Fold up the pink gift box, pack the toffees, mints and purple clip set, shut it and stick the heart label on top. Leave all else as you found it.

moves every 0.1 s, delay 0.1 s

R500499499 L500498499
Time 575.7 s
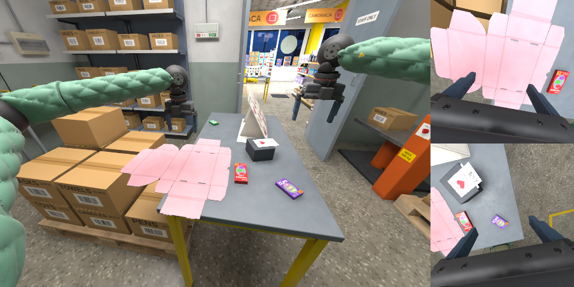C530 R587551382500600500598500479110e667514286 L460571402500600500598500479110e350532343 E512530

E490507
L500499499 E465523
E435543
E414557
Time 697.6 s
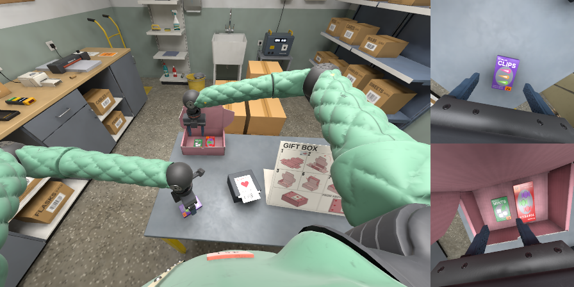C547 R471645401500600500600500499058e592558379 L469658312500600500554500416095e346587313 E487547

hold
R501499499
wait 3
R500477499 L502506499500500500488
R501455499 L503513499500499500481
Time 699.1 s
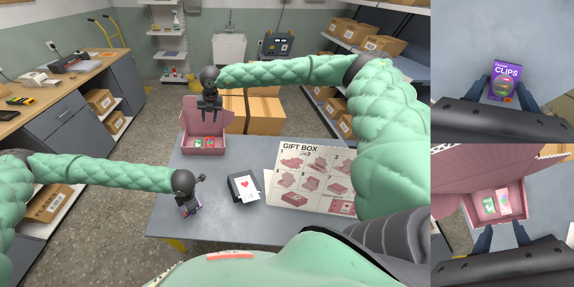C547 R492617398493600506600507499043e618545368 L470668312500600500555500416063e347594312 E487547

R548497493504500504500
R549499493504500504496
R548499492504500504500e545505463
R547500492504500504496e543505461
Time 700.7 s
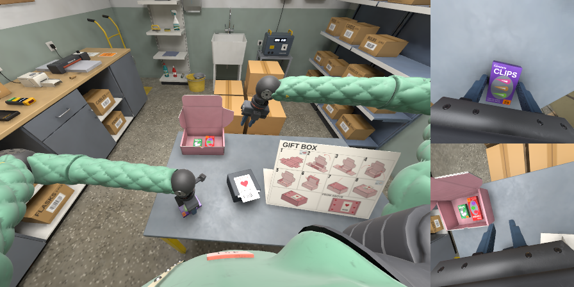C547 R535619393479596518598521501030e661550333 L470668312500600500555500416063e346594312 E487547

hold
hold
L500499499500500500497
hold
hold
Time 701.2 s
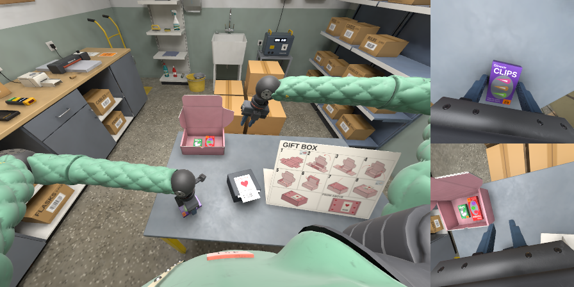C547 R535619393479596518598521501030e661550333 L470668312500600500555500417063e346594312 E487547

hold
hold
hold
L499498499500500500497
hold
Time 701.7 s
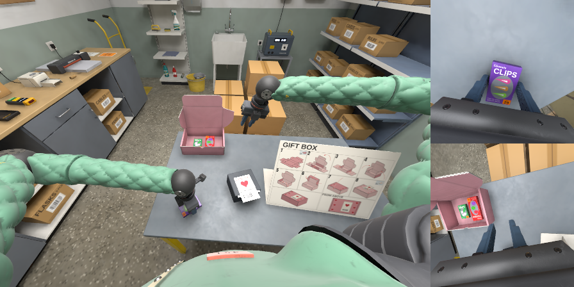C547 R535619393479596518598521501030e661550333 L470668312500600500555500417060e346594312 E487547

L499499499500500500497
hold
L500499498500500500497
hold
hold
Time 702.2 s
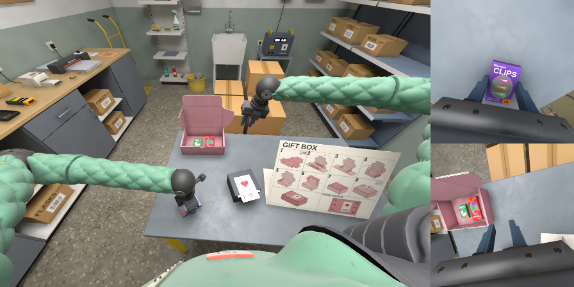C547 R535619393479596518598521501030e661550333 L470668312500600500555500417055e346594312 E487547

hold
L499489499
L499471499e498482505
L500457502e498474508
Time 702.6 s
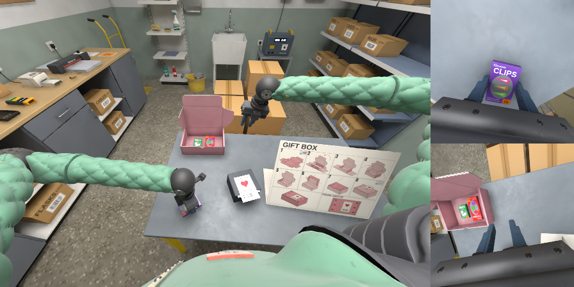C547 R535620393479596518598521501030e661550333 L470665312500600500555500417055e346593312 E487547

L501451506500498500500e499470510
L504456517500494500500
L507469534500489500500
L509483547500486500500
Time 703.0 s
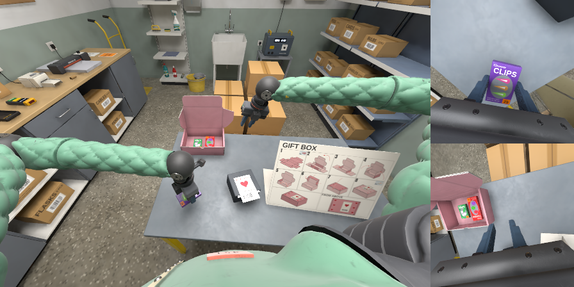C547 R535620393479596518598521501030e661550333 L471647318500600500560500420055e346582316 E487547

L510493551500485500500
L510497552501484500500
L510498551501484500500e516499514
L510499551501484500500e518499515
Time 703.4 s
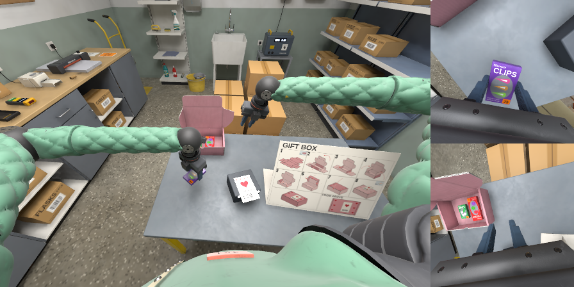C547 R535620393479596518598521501030e661550333 L476644340499600499577500437055e351580321 E487547

L510499550501484500500e518502514
L511499552501484499500e522503515
L510499552501484499500e522502515
L509499552501484500500
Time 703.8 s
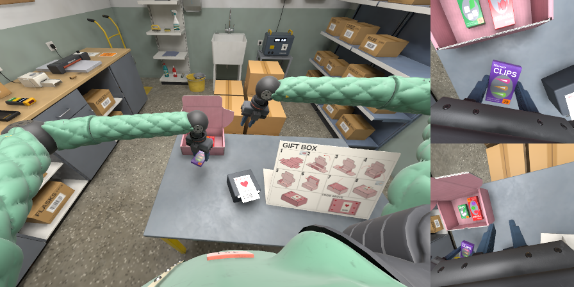C547 R535620393479596518598521501030e661550333 L480644363500600500590500457055e359579328 E487547

L510499552501484500500
L510499552501484500500
L510499551501484500500
L510501550501484500500e531502517
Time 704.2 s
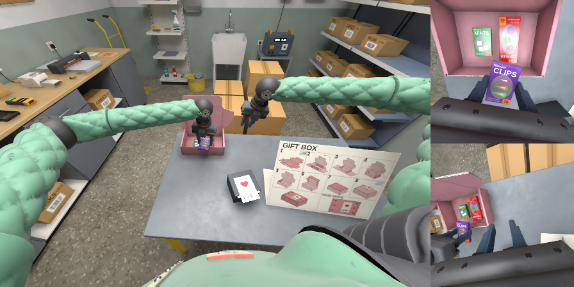C547 R535620393479596518598521501030e661550333 L485644387500600499598500480055e369580334 E487547

L509506546501486500500e532503516
L507506533501490500500
L503503515501495500500
hold
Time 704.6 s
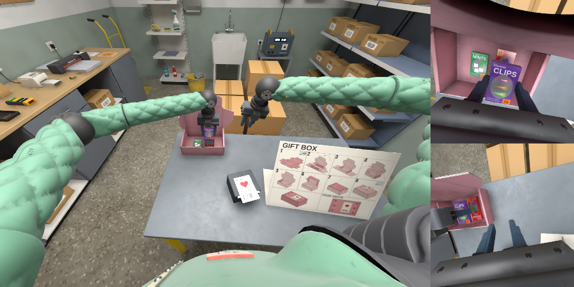C547 R535620392479596518598521501030e661550332 L488646404500600499600500499055e379581339 E487547

hold
hold
hold
hold
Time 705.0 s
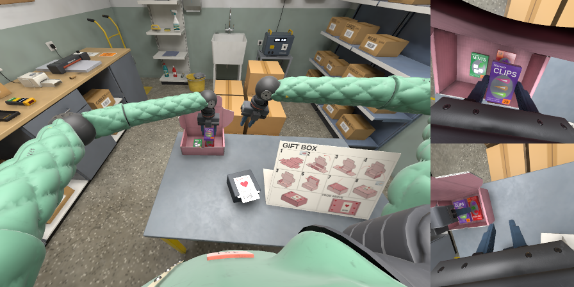C547 R535620392479596518598521501030e661550333 L488646404500600500600500499055e380581340 E487547

L499499499
L498499499
hold
hold
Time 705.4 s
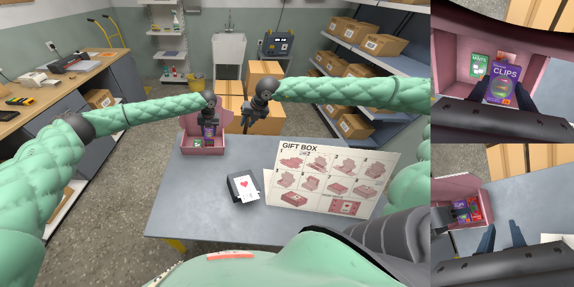C547 R535620392479596518598521501030e661550332 L488647404500600500600500499055e380581339 E487547

hold
L500513499
L500527500
L500531499
L500526499e508516499
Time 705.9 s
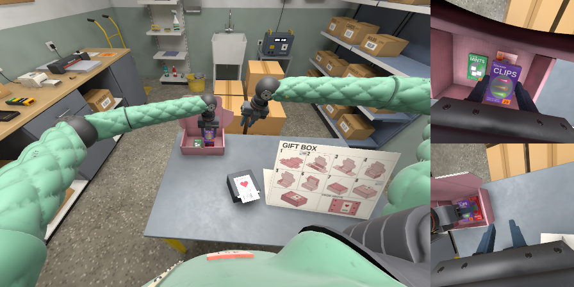C547 R535620392479596518598521501030e661550333 L488653404499600500600501499055e381585339 E487547

L499522499e508512500
L499515499e508509501
L500507498
L500501498500500500508
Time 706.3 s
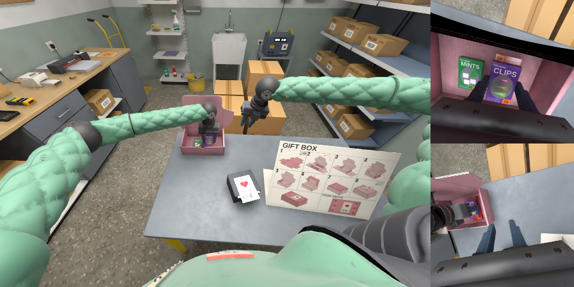C547 R535620392479596518598521501030e661550332 L488663404499600500600501499055e382589338 E487547

hold
hold
hold
L499496499
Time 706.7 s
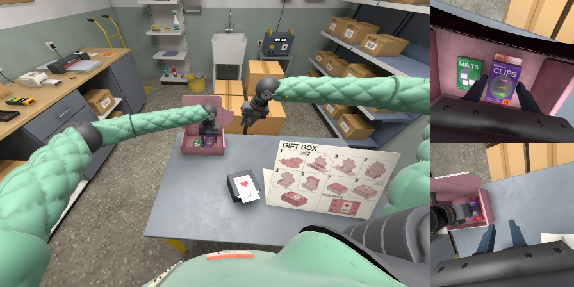C547 R535620392479596518598521501030e661550333 L488664404499600500600501499063e382590338 E487547

L499489499
L500480499
L500474497
L499471495
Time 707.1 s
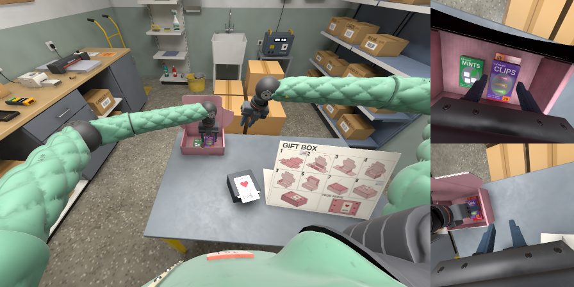C547 R535620392479596518598521501030e661550332 L488660404499600500600501499063e382588338 E487547

L499468494e499487503
L499466493e498484503
L499478494
hold
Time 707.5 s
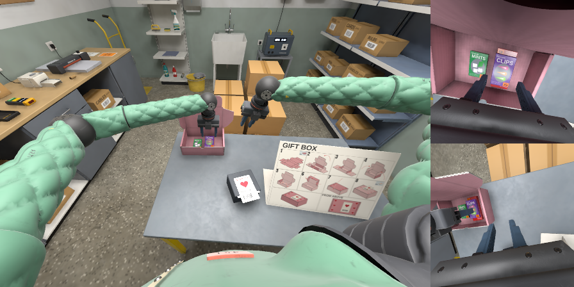C547 R535620392479596518598521501030e661550333 L488647402500600500600500499063e379581339 E487547

hold
hold
R492493502501500498500 L480492495504506495492
R484489505502501496500 L461486491508511491484
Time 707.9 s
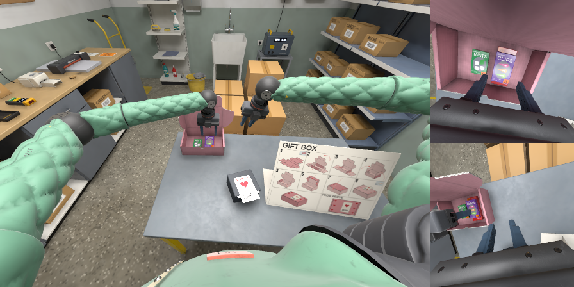C547 R535620392479596518598521501030e661550333 L488645402499600500600501499063e379581339 E487547

R476490506502501495500 L449483489509513490500e444499466
R474495507502500495500 L452484489509514490491e448499464
R476498509502500494500 L455484490509514491500e452501462
R478499509503501494500 L457485491509514491497e455502460
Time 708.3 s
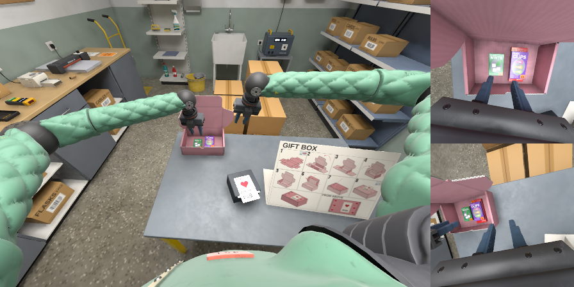C547 R526617396486597520599514501030e653548343 L470639398514598511597488480038e356580324 E487547

R478499509503501495500 L462486495509514491500
R477500508502501495500 L466489498509514490500
R476502508502501494500 L469490501509514490500
R478507507502501495500 L471492503509513490500
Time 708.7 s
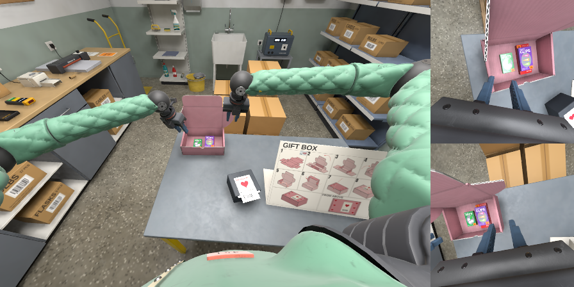C547 R517617400494597524600506500030e640547354 L454634396531593520588480457035e337580307 E487547

R484514505502500497500 L475494506509513490500
R491521503501500498500 L478494508509514491503
R497524501 L480494508509514491500
R500526499e491511506 L481494509510514490503e498509492
